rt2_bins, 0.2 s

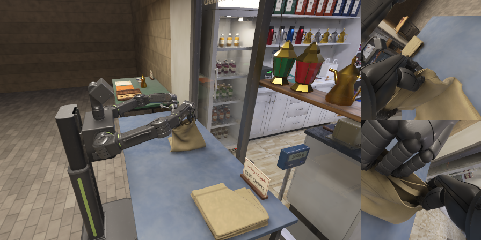R 659 12 208, 34 -9 -94, 18 98 -3, 0, tips 16 43 100, 17 52 106, 4 47 104, -10 44 102, -23 46 92. L 536 22 207, 8 -6 -100, 5 100 -5, 0, tips 14 -43 99, 20 -54 106, 4 -52 105, -11 -47 103, -23 -48 92. Base. Camera 156 -1139 835, 31 85 -43, 94 -34 0

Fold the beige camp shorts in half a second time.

0 128 117 129 128 128 128 255 128 128 128 128 128 128 128 128 128 128 128 128 128 128 128 128 117 128 128 128 128 255 128 128 128 128 128 128 128 128 128 128 128 128 128 128 128 128 139 128
